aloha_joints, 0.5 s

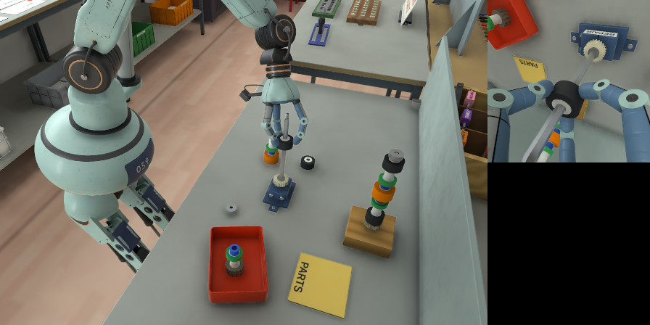R joints -17 17 113 -47 44 -10, 473 23 184, 26 -41 -87, 51 83 -24, 37, tips 0 -28 147, 19 10 144, -26 12 147. Torso joints 267. Base. Camera 621 -718 745, -25 72 -65, 94 33 1
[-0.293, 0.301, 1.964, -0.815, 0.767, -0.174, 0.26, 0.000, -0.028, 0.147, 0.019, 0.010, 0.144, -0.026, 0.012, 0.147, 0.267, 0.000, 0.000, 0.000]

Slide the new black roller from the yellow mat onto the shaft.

[-0.282, 0.471, 1.994, -1.001, 0.643, 0.060, 0.15, 0.000, -0.020, 0.144, 0.015, 0.008, 0.144, -0.014, 0.008, 0.143, 0.266, 0.000, 0.000, 0.000]
